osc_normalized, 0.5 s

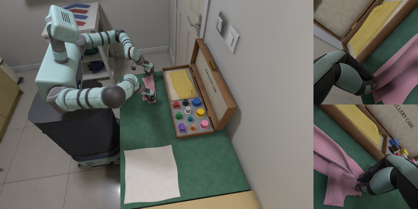R 530 -106 16, 0 0 -100, 99 -14 0, 0, tips 12 31 105, 18 41 105, 4 41 106. L 550 96 42, 0 0 -100, -100 1 0, 0, tips 12 -27 104, 17 -37 104, 4 -39 105. Base. Camera 536 -803 883, 2 60 -80, 99 -13 -7

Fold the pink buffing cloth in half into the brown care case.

[0.023, 0.003, 0.204, -0.001, 0.003, 0.051, 1.00, 0.000, 0.000, 0.000, 0.000, 0.000, 0.000, 0.000, 0.000, 0.000, -0.018, 0.001, 0.172, 0.000, 0.000, 0.000, 1.00, 0.000, 0.000, 0.000, 0.000, 0.000, 0.000, 0.000, 0.000, 0.000, 0.000, 0.000, 0.000]
